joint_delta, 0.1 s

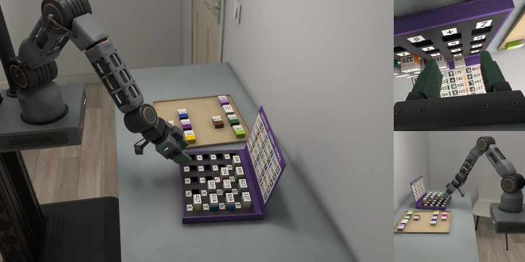R joints 42 37 108 82 27 -112, 507 -285 93, 64 4 -77, 3 100 8, 59. Torso joints 525. Base. Camera 383 -1138 804, 15 79 -59, 98 -18 2

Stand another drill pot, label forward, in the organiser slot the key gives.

R440479523466484576506 B500500500
